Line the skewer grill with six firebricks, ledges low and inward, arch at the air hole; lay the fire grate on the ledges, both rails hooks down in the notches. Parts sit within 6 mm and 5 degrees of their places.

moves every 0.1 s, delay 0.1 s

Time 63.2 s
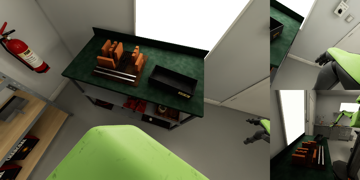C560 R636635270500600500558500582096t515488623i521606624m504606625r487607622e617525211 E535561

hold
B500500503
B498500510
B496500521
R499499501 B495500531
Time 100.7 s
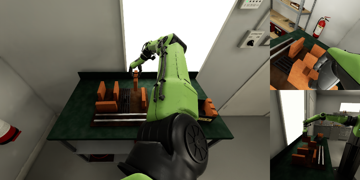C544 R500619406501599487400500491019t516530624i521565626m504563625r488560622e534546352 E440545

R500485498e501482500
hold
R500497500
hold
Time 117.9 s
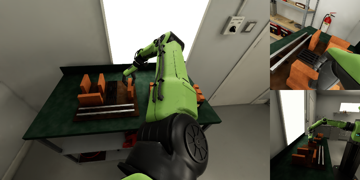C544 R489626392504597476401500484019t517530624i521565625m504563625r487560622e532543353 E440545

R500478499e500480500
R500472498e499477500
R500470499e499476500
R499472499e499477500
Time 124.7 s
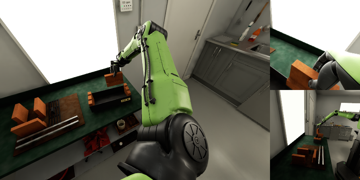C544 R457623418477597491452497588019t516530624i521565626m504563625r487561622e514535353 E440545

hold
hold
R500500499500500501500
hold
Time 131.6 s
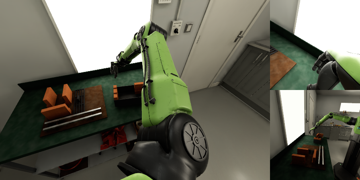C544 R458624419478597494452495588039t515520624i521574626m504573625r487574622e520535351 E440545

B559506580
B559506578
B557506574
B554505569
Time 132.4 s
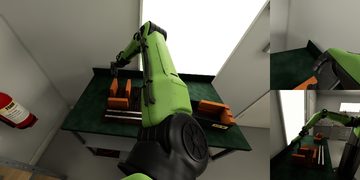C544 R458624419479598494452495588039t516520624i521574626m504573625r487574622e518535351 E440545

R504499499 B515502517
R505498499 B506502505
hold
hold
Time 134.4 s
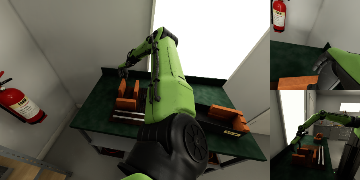C544 R477627415495599486421505562039t516520624i521574626m504573625r487574622e525540353 E440545

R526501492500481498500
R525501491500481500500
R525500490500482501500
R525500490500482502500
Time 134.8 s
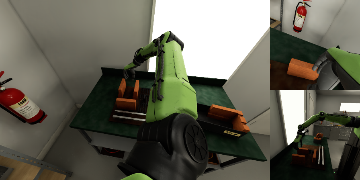C544 R489628412500599486407506537039t516520624i521574626m504573625r487574622e531543353 E440545

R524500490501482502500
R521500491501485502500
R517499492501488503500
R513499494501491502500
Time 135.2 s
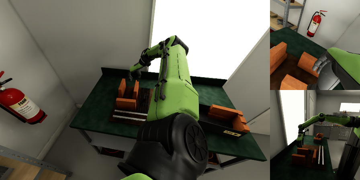C544 R499628408500599487401502514039t516520624i521574626m504573625r487574622e536546352 E440545

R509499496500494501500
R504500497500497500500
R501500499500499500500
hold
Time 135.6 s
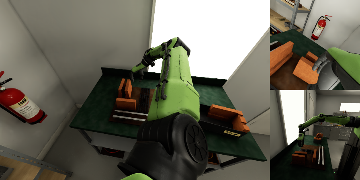C544 R502628407499599488400500506039t515520624i521574626m504573625r487574622e538548352 E440545

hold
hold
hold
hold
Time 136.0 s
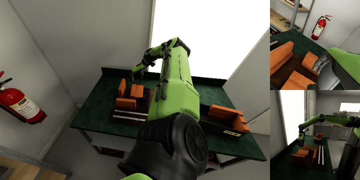C544 R502628407499599488400500506039t516520624i521574626m504573625r487574622e538548352 E440545

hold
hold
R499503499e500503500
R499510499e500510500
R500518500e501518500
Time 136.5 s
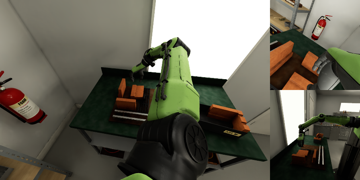C544 R502628406499599488400500506039t516520624i521574626m504573625r487574622e538547352 E440545

R500524501e501523500
R500527501e501524500
R500525500e501523500
R500519500e500521500
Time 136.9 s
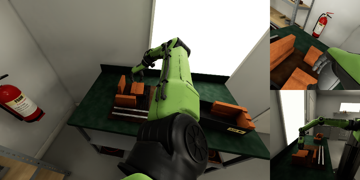C544 R502629406499599488400500506039t515520624i521574626m504573625r487574622e539547352 E440545

R499511501e499516500
hold
hold
hold
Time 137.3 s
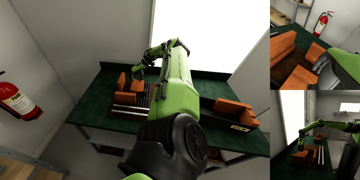C544 R502627407499599488400500506039t515520624i521574626m504573625r487574622e538548352 E440545

hold
R501501499
Rt499505500i500494500m500495500r500495500
hold
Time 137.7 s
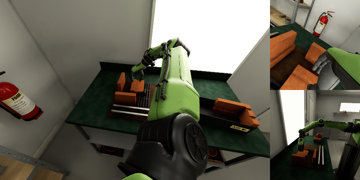C544 R502628406499599488400500506038t515520624i521573626m504573625r487574622e538548352 E440545

Rt500505500i500494499m500495500r500495500
Rt500504500i500494500m500495500r500495500
Rt500504500i500495500m500495500r500495500
Rt500504500i500495500m500495500r500495500
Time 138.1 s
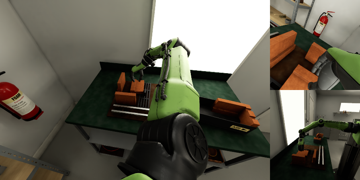C544 R502628406499599488400500506025t515526624i521565626m504566625r487567622e538548352 E440545

Rt500504500i500494500m500495500r500495500
Rt500504500i500495500m500495500r500495500
Rt500504500i500495500m500495500r500494500
Rt500504500i500494500m500495500r500494500
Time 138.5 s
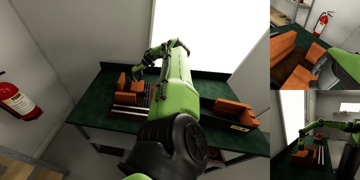C544 R502628406499599488400500506013t515531624i521559626m504560625r487560622e538548352 E440545

Rt500504500i500494500m500495500r500494500
Rt500504500i500494500m500495500r500494500
Rt500505500m500495500
Rt500505500m500496500
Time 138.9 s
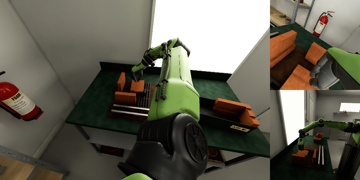C544 R502628406499599488400500506002t515536624i521552626m504554625r487553622e538548352 E440545

Rt500505500
Rt500505500
Rt500506498i499496498m500498499
Rt501514495i499491496m500496498
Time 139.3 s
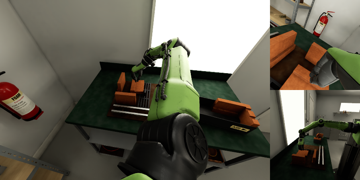C544 R502628406499599488400500506000t515540625i522551626m504551625r487551622e538548352 E440545

Rt502517492i499489495m500495497
Rt502511496i499493497m500497499
Rt501502499i499497499m500500501
Rt501500499i499498499m500500501
Rm500500499
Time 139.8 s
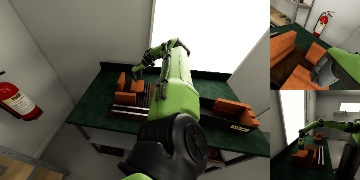C544 R502628406499599488400500506000t515542624i521551626m504550625r487551622e538548352 E440545

hold
hold
R500497500
R500491500t500503500e500491500
R499483499e501482500
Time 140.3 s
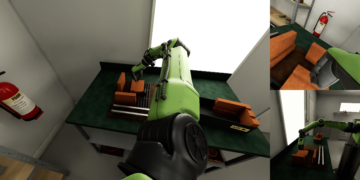C544 R502627407499599488400500506000t515541623i521551625m504550624r487551622e538548352 E440545

R499477498e500477500
R500475499m500499500e500477500
R500476499e500478500
R500481500e501480500
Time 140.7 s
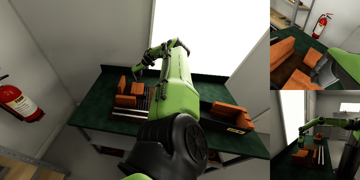C544 R502627407499599488400500506000t514541624i521551625m504550624r487551622e538548352 E440545

R500490499e501489500
hold
R500500500
hold
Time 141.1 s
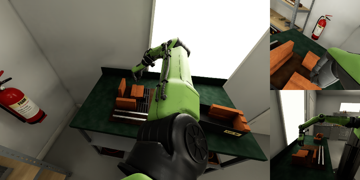C544 R502628406499599488400500506000t514541624i521551625m504550625r487551622e539548352 E440545

hold
hold
Rt501499500i500503501m500501500
Rt499482503i502526503m500513503r499506502
Rt501452500i502555497m498547502r498527503
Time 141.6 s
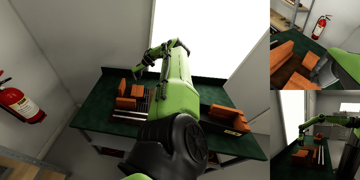C544 R502628406499599488400500506000t514541624i521551625m504550625r487551622e538548352 E440545

Rt500434487i500567484m500563493r498558495
Rt499447484i498552479m501559484r498564485
Rt499468484i498526484m502538481r502549480
Rt501485489r503525486
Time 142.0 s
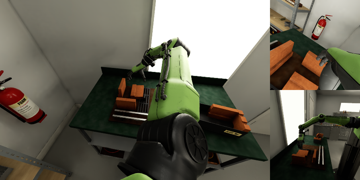C544 R502628406499599488400500506096t515478617i522620615m503612621r484605620e538548352 E440545

Ri500503497m500507494r503510493
Rt501497497
B505500498
B518500491
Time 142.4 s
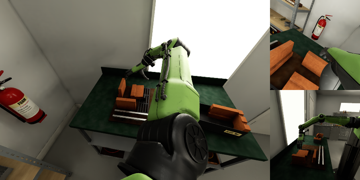C544 R502628406499599488400500506096t515464607i521629607m504630608r487630605e538548352 E440545

B534499483
B546499476
R497502502 B549499476
B544499479
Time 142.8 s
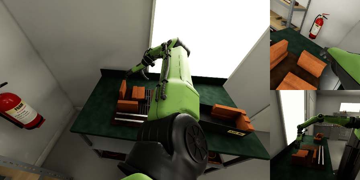C544 R502628407499599488400500506096t515464607i521630607m504630608r488631605e538548352 E440545

B532499484
R503498498 B516500492
hold
hold
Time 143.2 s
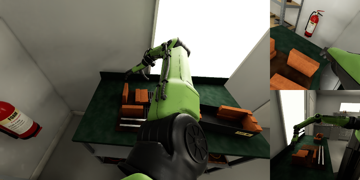C545 R503628406499599487400500506096t515464607i521630607m504630608r488631605e539548351 E440545

hold
hold
hold
hold
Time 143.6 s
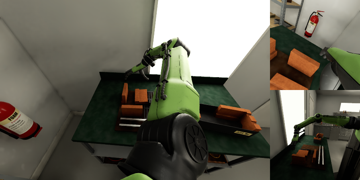C544 R502628407499599488400500506096t515464607i521630607m504630608r488631605e538548352 E440545

hold
R504497497497500499500t500502502i500497502m500498502r500497502
R508496494494499497500t500509508i500489509m500489509r500489509
R513494491490499496500t500512510i500488510m500488510r500488510
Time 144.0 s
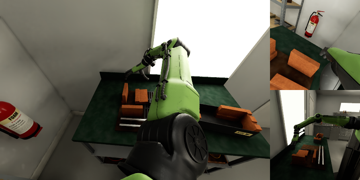C544 R503627406500599486400501506096t515464607i521629607m504630608r488630605e538548352 E440545

R516492488488499495500t500511508i500489509m500488509r500489508
R516491488489499495500t500508505i500495504m500495504
R513492490490500495500t500502502i500499501m500499500
R509493493493500496500t500503500i500494502m500497500
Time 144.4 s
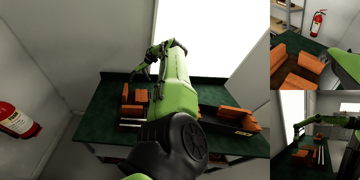C544 R509624401506596471400508504096t515477617i521617618m504616619r488617616e536548352 E440545

R505495495495500498500t500497497i500498501m500499501
R503498497t500499499
Rt500503502i499500500m500501500
Rt500513505i500493502m500497500
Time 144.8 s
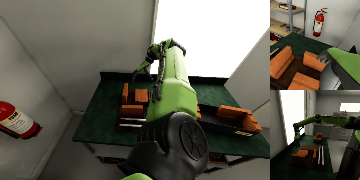C544 R512622399510593464401512503096t515477617i521614619m504615620r488616616e535549353 E440545

Rt500501500i500501500m500499500
Rm500501500
R500503500e499503500
R500509500t500497499m500501500e499509500
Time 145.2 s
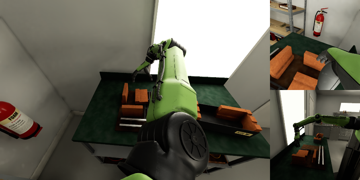C544 R512622399510593464401512503096t515482619i521614619m504615620r488616616e535549353 E440545

R500516500e499516500
R499521500e499520500
R500526500e500522500
R500527500e500523500
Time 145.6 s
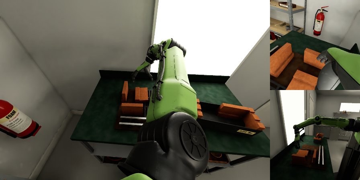C544 R512623398510593464401512503096t515479618i521615619m504616620r488616616e535549353 E440545

R500525500e500522500
R500523501e499522500
R500522501e499522500
R499522501e499522500
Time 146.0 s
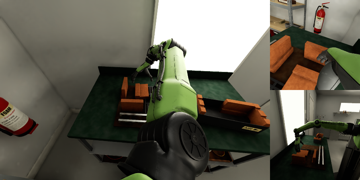C544 R512624398510593464401512503096t515479618i521615619m504616620r488616616e535549353 E440545

R499522500e499522500
R500523500e499522500
R500522501e499522500
R500522501e499522500
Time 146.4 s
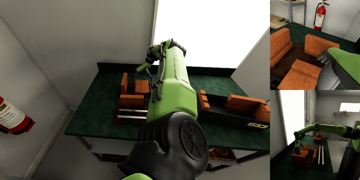C544 R512624398510593464401512503096t515479618i521615619m504616620r488616616e535549353 E440545

R500520501e499521500
R500515500e498519500
R500507500e498511500
hold
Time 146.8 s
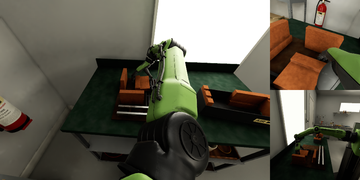C544 R512623398510593464401512503096t515479618i521615619m504616620r488616616e535549353 E440545

R499500499
hold
hold
hold
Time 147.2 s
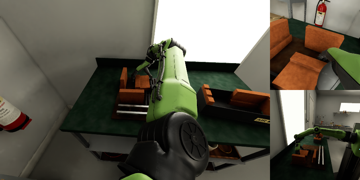C544 R512622399510593464401512503096t515479618i521615619m504616620r488616616e535549353 E440545

Rt500505503i500493504m500495503r500496503
hold
Rt500504502i500492504m500495503r500496503
Rt500504503i500493503m500495503r500495503
Rt500504502i500499500m500495502r500495503
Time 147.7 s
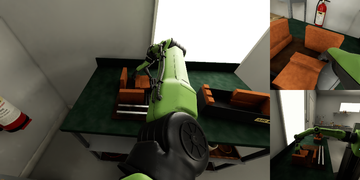C544 R512622399510593464401512503096t515483620i521609623m504611623r488612619e535549353 E440545

Rt500505502m500495501r500494502
Rt500503501m500495501r499493501
Rm500495500
Rt500501501m500494501r499494500
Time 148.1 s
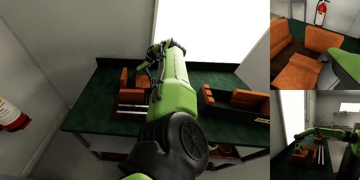C544 R512622399510593464401511503096t515485622i521608623m504605625r488607621e535549353 E440545

Rm500495500r500494501
Rm500495500r500493501
Rm500495500r500494501
Rt500516504i500492502m500497500r499497500
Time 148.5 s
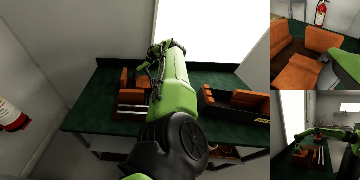C544 R512622399509593464401511503096t515483621i521607624m504599625r488601621e535549353 E440545

Rt500530506i500485504m500494500r499499500
Rt500542505i499479504m500490500
hold
Ri499481504r500499500
R501502500t501540505
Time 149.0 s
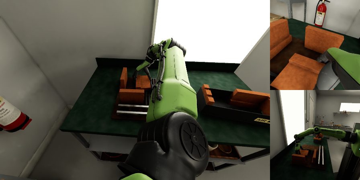C544 R512622399510593464401512503096t515485622i521604625m504597625r487599621e535549353 E440545

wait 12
R501500500
R501494500e500493500
R500488500e500486500
R500486499i499484503r500494501e500485500
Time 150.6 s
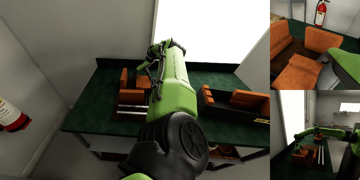C544 R512622399510593464401512503094t516489623i521600626m504596625r487598621e535550352 E440545

R501495498t500533500i500484501m500491499e501493500
Rt500518497i500490499m500493499r500495500
Rt501523491i501473493m500477498r500496500
Rt501524488i501473492m500476498r500496500
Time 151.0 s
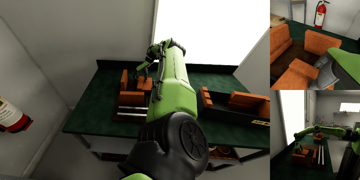C544 R512622399510593464401512503039t517529626i520583629m504583624r487592622e535549353 E440545

R501500499r500496500
Rt501530486i500477494m500482497r500496500
Rr500496500
Rr500495500
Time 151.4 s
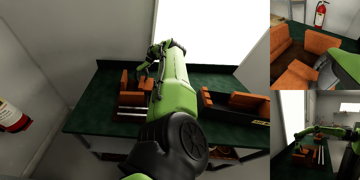C544 R512622399509593464401512503029t518528624i521573626m503571626r487587622e535549352 E440545

hold
Rt501531487r500495499
Rt500524492i500485497m501488497
Rt500508498i500495499m500496499r500501500
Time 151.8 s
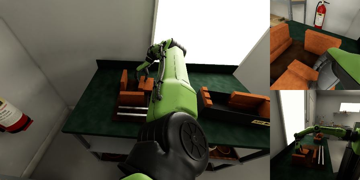C544 R512622399509593464401511503029t518528624i521573626m503571626r487581621e535549352 E440545

Rt500499500i500501500m500501500r500504501
Rt500498500i500502500m500502500r500506501
Rt500498500i500503500m500503500r500505500
Rt500497500i500504500m500504500r500505500
Rt499491500i500507500m500506499r500506500
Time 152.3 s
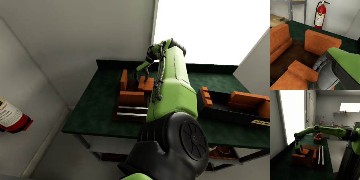C544 R512622399510593464401512503035t518525624i521576626m503574627r487586622e535549353 E440545

Rt498491500i500503500m501504499r500503500
Ri500499499r500499500
Rm501500499r500495499
Rt499499500i500498500m500499500r500494500
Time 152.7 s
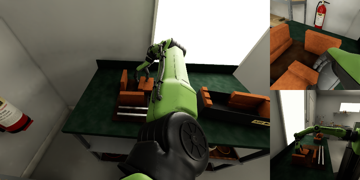C544 R512622399510593464401512503048t516517624i521580626m504579626r487590622e535549353 E440545

Rr500493500
Rr500493500
Rr500494500
Rr500497500
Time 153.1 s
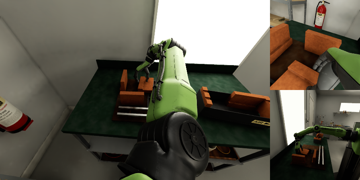C544 R512622399510593464401512503048t515516624i521578626m504578626r487582622e535549353 E440545

hold
R500502500
R500505500e499504500
hold
